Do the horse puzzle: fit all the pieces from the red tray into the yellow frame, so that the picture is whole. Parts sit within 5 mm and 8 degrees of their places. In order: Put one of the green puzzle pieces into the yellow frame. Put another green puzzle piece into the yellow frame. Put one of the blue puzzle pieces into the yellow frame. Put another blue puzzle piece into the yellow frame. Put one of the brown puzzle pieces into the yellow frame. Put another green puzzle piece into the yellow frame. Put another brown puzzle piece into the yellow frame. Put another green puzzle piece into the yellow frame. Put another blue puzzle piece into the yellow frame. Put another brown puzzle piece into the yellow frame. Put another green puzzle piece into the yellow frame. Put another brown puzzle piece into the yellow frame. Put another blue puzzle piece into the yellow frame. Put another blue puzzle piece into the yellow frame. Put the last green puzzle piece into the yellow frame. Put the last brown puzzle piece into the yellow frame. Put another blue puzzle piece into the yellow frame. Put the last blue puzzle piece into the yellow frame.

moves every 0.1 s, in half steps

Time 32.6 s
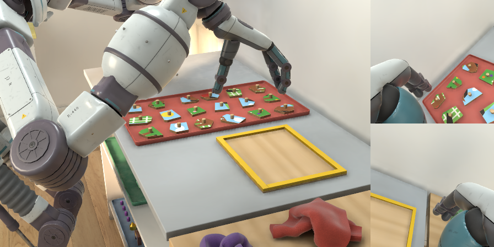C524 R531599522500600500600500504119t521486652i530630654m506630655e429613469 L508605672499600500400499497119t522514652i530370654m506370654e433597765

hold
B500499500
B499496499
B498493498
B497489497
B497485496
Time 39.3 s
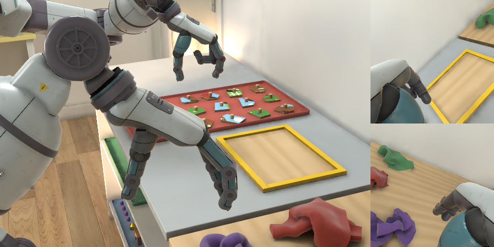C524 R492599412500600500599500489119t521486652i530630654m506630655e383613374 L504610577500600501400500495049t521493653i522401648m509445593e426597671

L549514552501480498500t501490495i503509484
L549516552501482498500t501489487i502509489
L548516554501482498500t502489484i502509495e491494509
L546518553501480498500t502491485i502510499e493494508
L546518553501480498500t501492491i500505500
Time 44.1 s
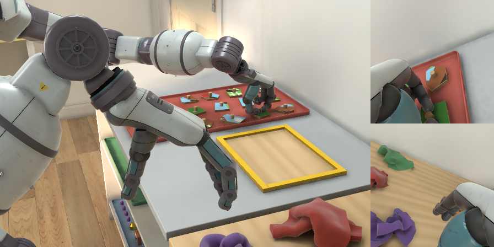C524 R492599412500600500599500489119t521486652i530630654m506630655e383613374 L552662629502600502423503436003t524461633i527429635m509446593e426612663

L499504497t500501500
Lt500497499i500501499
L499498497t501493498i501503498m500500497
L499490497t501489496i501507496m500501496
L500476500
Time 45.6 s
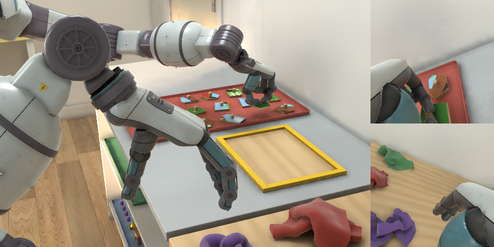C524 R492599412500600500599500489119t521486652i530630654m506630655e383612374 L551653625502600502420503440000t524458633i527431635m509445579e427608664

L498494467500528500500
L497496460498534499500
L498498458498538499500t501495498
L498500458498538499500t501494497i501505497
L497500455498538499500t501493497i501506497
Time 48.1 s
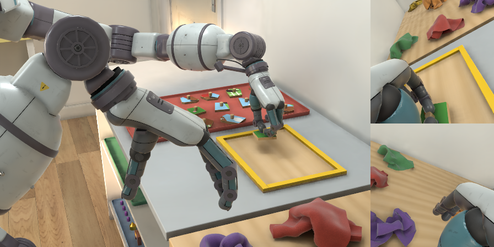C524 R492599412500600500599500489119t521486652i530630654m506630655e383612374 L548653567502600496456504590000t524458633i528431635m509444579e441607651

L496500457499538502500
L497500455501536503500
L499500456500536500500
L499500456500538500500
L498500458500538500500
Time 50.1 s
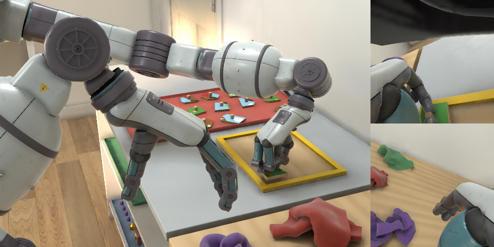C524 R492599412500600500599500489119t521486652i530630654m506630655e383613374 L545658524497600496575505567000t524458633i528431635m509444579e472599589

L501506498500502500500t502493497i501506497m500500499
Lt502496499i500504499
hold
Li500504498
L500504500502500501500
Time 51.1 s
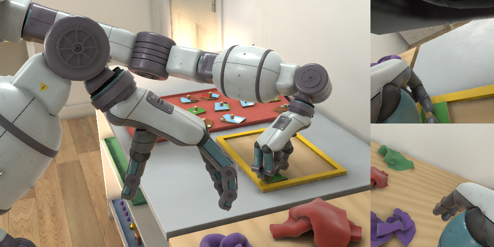C524 R492599412500600500599500489119t521486652i530630654m506630655e383613374 L545661524497600497575505566001t525458633i527431635m509444578e472599587

L497508496
L498504495
Lt501494498i501505498
L497504496t501493497i501506497
Lt501492497i501507497
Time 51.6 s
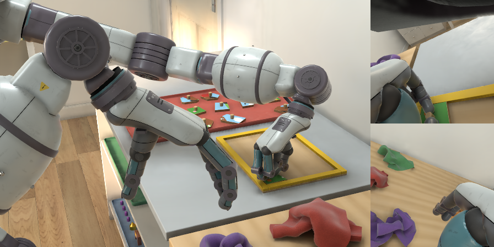C524 R492599412500600500599500489119t521486652i530630654m506630655e383613374 L545662523497600497575504566001t524459633i527431635m509444578e471600587

Lt501491496i501508496
Lt501493497i501506497
Lt500498499i500502499
Lt500501500i500499500e500494504
hold
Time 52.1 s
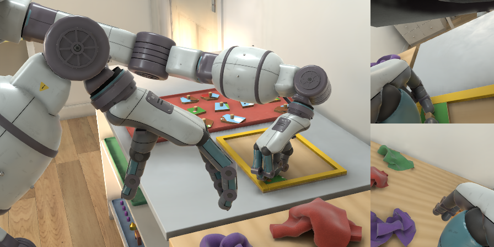C524 R492599412500600500599500489119t521486652i530630654m506630655e383613374 L545662523497600497575504566002t524460633i527431635m509444578e472599587

L500502500t501501500i500498500
L500498500
L501492498t500503500i499496500
L500482500t500507500i499491500m500501504
L499472502i499491500m500502509
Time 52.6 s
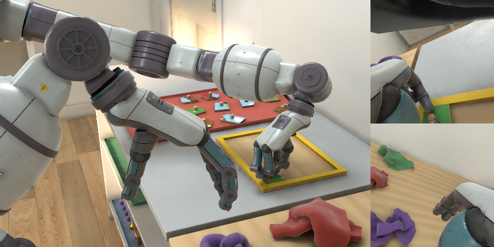C524 R492599412500600500599500489119t521486652i530630654m506630655e383613374 L545660523497600497575505566007t524463633i527426635m509444579e472598588

L489466512t500502500i499494500m500501510
L478464524t500498500m500501509
L458474548t500497500m500500506
L441486566500502500500t500498500i500501500m500500504
L429498579499504502500
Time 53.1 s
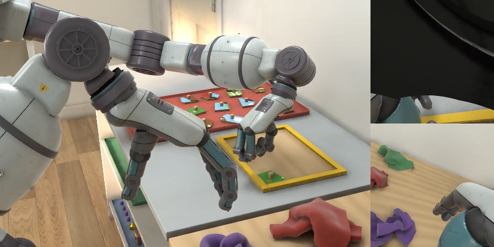C524 R492599412500600500599500489119t521486652i530630654m506630655e383613374 L534653534498600497575503566010t524464633i526420635m509446592e467602606

L428500581e454524612
L428502581499502502500e452516608
L426500580499504502500
L425502582m500500501
L427502583500504504500
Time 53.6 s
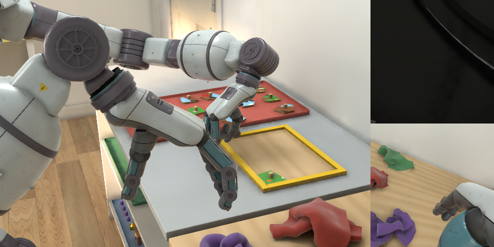C524 R492599412500600500599500489119t521486652i530630654m506630655e383613374 L516653554499600497577503564009t524463633i526421635m509446592e453607635

L428500581
L426500580501504503500e438492587
L425502582e437486586
L425502582501504503500e432484581
L427502583e430480578
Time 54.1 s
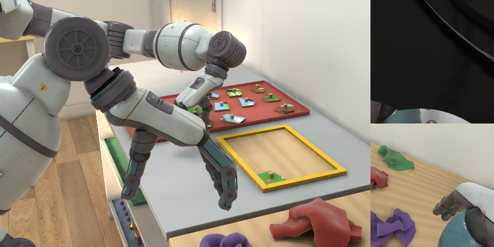C524 R492599412500600500599500489119t521486652i530630654m506630655e383613374 L494653578499600498579502561009t524463633i526421635m509446593e436605659

L428500581499504502500
L426502580
L426500580501504503500
L427500583
L427500583501504503500
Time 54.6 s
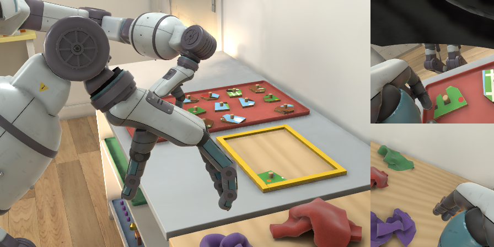C524 R492599412500600500599500489119t521486652i530630654m506630655e383613374 L475653600498600498581502559009t524463633i526421635m509446593e415596678

L428502581
L430500578499502502500
L436500570499502502500
L447502560502504501500
L461504545
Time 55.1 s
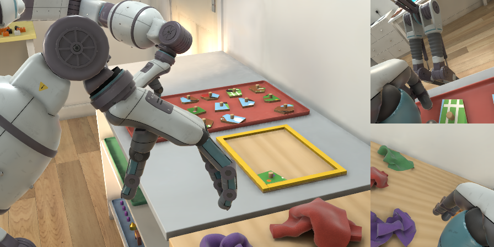C524 R492599412500600500599500489119t521486652i530630654m506630655e383613374 L458653619498600499583502556009t524463633i526421635m509446593e396581691

L475504529
L487502516
hold
hold
hold
L499516502
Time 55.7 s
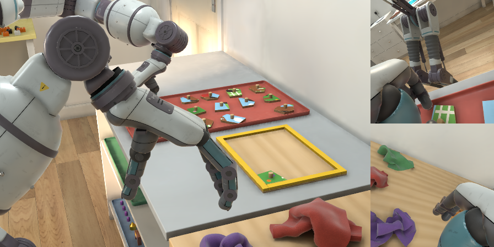C524 R492599412500600500599500489119t521486652i530630654m506630655e383613374 L455653621498600499583503556009t524463633i526421635m509446593e392577693

L496530503
L497536501499500502500
L498532499e505504498
L500526500e505502498
L500518500
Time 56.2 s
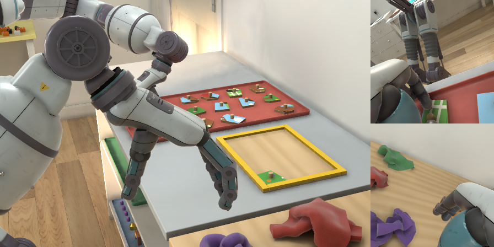C524 R492599412500600500599500489119t521486652i530630654m506630655e383613374 L455661622497600498583504556009t524463633i526421635m509446593e393579693

hold
hold
hold
Lt500499501i500501501
L502502501500498500500t500496501i500504501
hold
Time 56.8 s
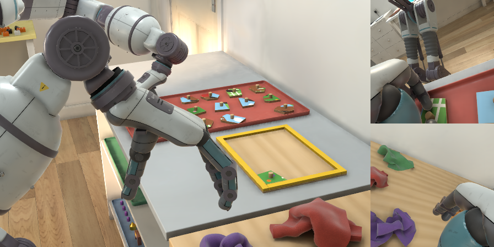C524 R492599412500600500599500489119t521486652i530630654m506630655e383613374 L455662622497600498582504557008t524462633i526422635m509446593e393579693

Lt500496500i501505500
Lt500497500i501505500
Lt500497500i501505500
Lt500502500i500505500
Lt500500499i500501499
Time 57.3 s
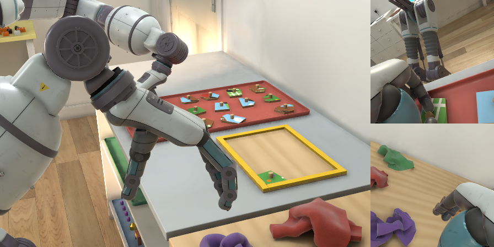C524 R492599412500600500599500489119t521486652i530630654m506630655e383613374 L455662622497600498582504557001t524459633i527429635m509446593e393579693

Lt501496498i501504498m500500497
L500502500t501491496i501506496m500501496
L500494500t501491496i501507496
L500486500t501490496i501508496m500500496
L500476500t501491497m500500496
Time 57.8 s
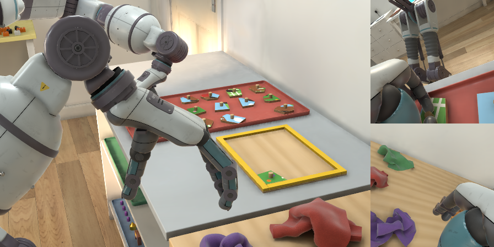C524 R492599412500600500599500489119t521486652i530630654m506630655e383613374 L455661622497600498582504557000t524457632i527430634m509446588e393578693

L501468498m500500496
L505466496m500500496
L506470494
L506482494m500500496
hold
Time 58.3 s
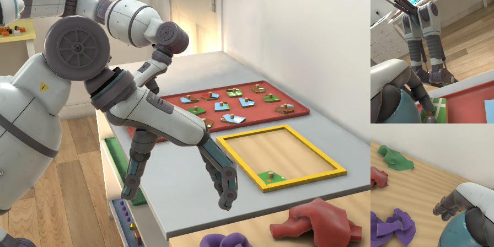C524 R492599412500600500599500489119t521486652i530630654m506630655e383613374 L456654620497600498582503557000t524457632i527430634m509446582e393577693

L500500500m500499497
hold
L503500499
L514496487500492500500m500499498
L528494474500484500500
L546496459498476499500
